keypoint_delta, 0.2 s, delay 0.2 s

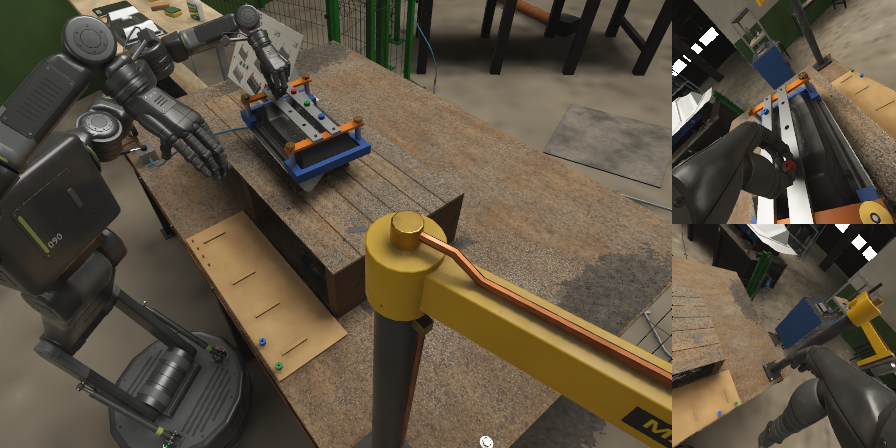R -273 451 595, 0 100 0, 94 0 -33, 96, tips 15 -12 123, 21 106 124, 4 106 125, -13 107 122, -28 104 102. L -225 684 1228, 3 100 -6, -68 6 73, 9, tips 15 -34 124, 24 -59 125, 6 -57 125, -10 -43 56, -22 -42 51. Base. Camera 1090, -4 73 69, 100 5 0

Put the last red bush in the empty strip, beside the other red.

R501500500499500501499500501 L499502499506500492493501506t502486496i498508497m500507496r500500500l501501501 B500500500
